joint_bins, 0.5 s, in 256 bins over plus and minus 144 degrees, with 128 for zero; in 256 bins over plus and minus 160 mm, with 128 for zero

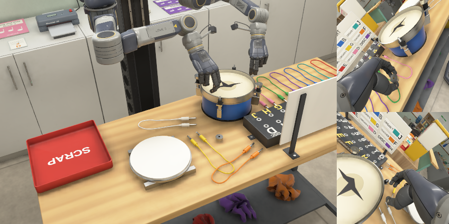R joints 14 94 -90 101 56 -86 86, 475 24 160, 1 0 -100, 100 6 1, 36, tips 15 22 124, 24 72 125, 7 72 125, -10 41 65, -22 40 59. L joints 105 77 -100 113 94 -54 -33, 363 339 65, 0 -1 -100, -81 58 0, 19, tips 15 -30 124, 24 -65 125, 6 -64 125, -10 -43 56, -22 -42 51. Torso joints 591. Base. Camera 1361 -614 866, -71 37 -60, 50 86 -6

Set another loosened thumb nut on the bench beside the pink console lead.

110 134 124 131 140 111 163 95 128 128 128 128 128 128 128 128 128 128 127 128 128 128 128 125 123 125 121 131 125 112 13 128 128 128 128 128 128 128 128 128 128 128 128 128 128 128 130 128 128 128
